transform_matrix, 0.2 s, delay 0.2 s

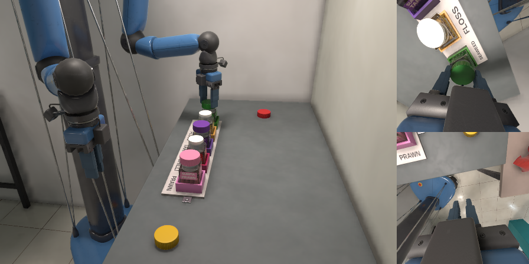R 309 -338 142, 0 0 -100, 36 -93 0, 17. L 301 236 108, 0 0 -100, -92 38 0, 54. Base. Camera 830 -733 541, -46 77 -45, 86 50 -2
right matrix: 0.935 0.355 0.001 0.309 0.355 -0.935 0.005 -0.338 0.003 -0.004 -1.000 0.142; gripper: 0.017
left matrix: -0.381 -0.925 -0.003 0.301 -0.925 0.381 0.000 0.236 0.001 0.003 -1.000 0.108; gripper: 0.054
base: 0.000 0.000 0.000

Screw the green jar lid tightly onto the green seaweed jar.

right matrix: 0.935 0.355 0.001 0.310 0.355 -0.935 0.005 -0.338 0.003 -0.004 -1.000 0.142
left matrix: -0.665 -0.747 -0.003 0.301 -0.747 0.665 0.001 0.236 0.001 0.003 -1.000 0.105; gripper: 0.040
